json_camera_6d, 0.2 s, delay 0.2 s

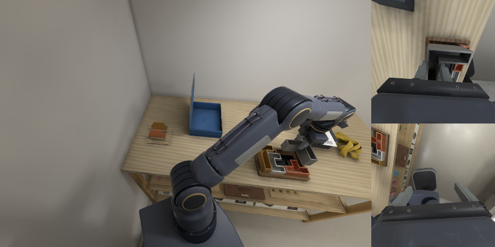R 469 281 162, 0 64 77, 36 71 -60, 110. L 537 94 685, 0 64 77, -11 76 -64, 32. Base. Head 69 50. Camera 1569, 0 -64 -77
{"right": {"position": [0.469, 0.281, 0.162], "rotation": [0.933, -0.275, 0.231, 0.359, 0.714, -0.601], "gripper": 0.110}, "left": {"position": [0.537, 0.094, 0.685], "rotation": [0.994, 0.080, -0.069, -0.106, 0.764, -0.636], "gripper": 0.032}, "base": [0.000, 0.000, 0.000], "head": [1.202, 0.872]}

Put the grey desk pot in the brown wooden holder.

{"right": {"position": [0.469, 0.281, 0.162], "rotation": [0.933, -0.275, 0.231, 0.359, 0.714, -0.601], "gripper": 0.110}, "left": {"position": [0.536, 0.098, 0.690], "rotation": [0.993, 0.086, -0.075, -0.114, 0.764, -0.635], "gripper": 0.021}, "base": [0.000, 0.000, 0.000], "head": [1.202, 0.871]}
